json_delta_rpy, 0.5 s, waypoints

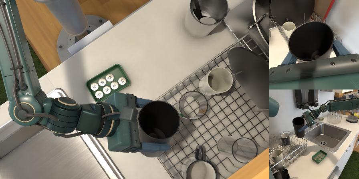R 415 412 1162, -4 84 -55, 91 26 33, 84. Camera 417 360 1826, -11 -2 -99, -16 99 0

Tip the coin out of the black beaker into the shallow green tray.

{"arm": {"position": {"x": -3.5, "y": -39.4, "z": -12.6}, "rotation": {"roll": -4.0, "pitch": -19.3, "yaw": 11.3}, "grip": 0.67}}
